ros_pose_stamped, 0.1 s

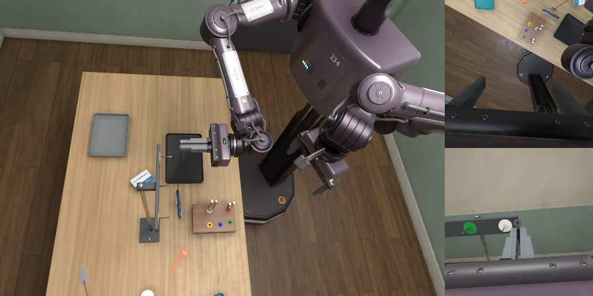R 591 53 566, 93 -38 0, -38 -93 1, 4. L 360 261 637, 0 0 -100, 0 -100 0, 110. Base. Camera 768 369 1298, -33 -33 -89, -88 45 16
right_pose: {position: {x: 0.5915, y: 0.0526, z: 0.5657}, orientation: {x: 0.696, y: -0.133, z: 0.692, w: 0.137}}
right_gripper: {position: 0.0036}
left_pose: {position: {x: 0.3601, y: 0.2615, z: 0.6374}, orientation: {x: 1.000, y: 0.000, z: -0.001, w: 0.001}}
left_gripper: {position: 0.1100}
base: {forward: 0.0000, left: 0.0000, turn_left: 0.000}

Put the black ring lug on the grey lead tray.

right_pose: {position: {x: 0.5821, y: 0.0375, z: 0.5740}, orientation: {x: 0.699, y: -0.135, z: 0.689, w: 0.135}}
right_gripper: {position: 0.0002}
left_pose: {position: {x: 0.3598, y: 0.2622, z: 0.6374}, orientation: {x: 1.000, y: 0.000, z: -0.001, w: 0.001}}
base: {forward: 0.0000, left: 0.0001, turn_left: 0.000}
